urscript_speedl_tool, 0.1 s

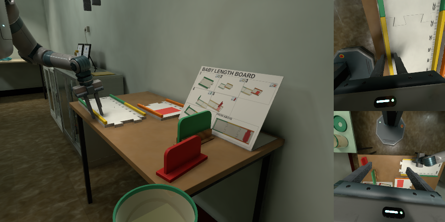R -240 -111 744, 0 100 0, -49 0 87, 128. L -350 355 1020, 17 98 12, 81 -21 55, 32. Base. Camera 383, 0 31 95, 100 -1 0

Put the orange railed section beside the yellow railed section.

speedl(in_tool([0.000, 0.000, 0.000, 0.00, 0.00, 0.00]), a=5) # right
rq_move(0) # right
speedl(in_tool([-0.025, 0.148, -0.092, 0.00, 0.00, 0.00]), a=5) # left
rq_move(191) # left
set_base([0.000, 0.000, 0.00])
